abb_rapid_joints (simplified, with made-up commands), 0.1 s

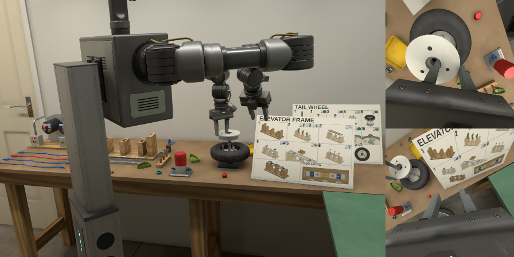R joints 92 30 -94 116 -71 -26 -32, 556 -129 1112, 45 21 -87, 42 -91 0, 45. L joints 86 16 -108 70 -70 3 -133, 596 178 970, 0 0 -100, -99 14 0, 44. Torso joints 884. Base. Camera -381 -1099 1444, 51 81 -27, 84 -55 -5
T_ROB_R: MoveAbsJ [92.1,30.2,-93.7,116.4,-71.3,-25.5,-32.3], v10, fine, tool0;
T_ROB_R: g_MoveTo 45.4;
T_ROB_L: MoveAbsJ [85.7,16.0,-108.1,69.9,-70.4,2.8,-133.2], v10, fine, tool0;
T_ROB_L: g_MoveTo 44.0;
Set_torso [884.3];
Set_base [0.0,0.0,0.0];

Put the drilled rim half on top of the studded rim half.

T_ROB_R: MoveAbsJ [91.9,30.1,-93.8,116.4,-71.2,-25.8,-32.3], v20, fine, tool0;
T_ROB_L: MoveAbsJ [85.9,14.8,-109.3,72.4,-69.1,2.4,-129.6], v150, fine, tool0;
T_ROB_L: g_MoveTo 34.1;
Set_torso [886.6];
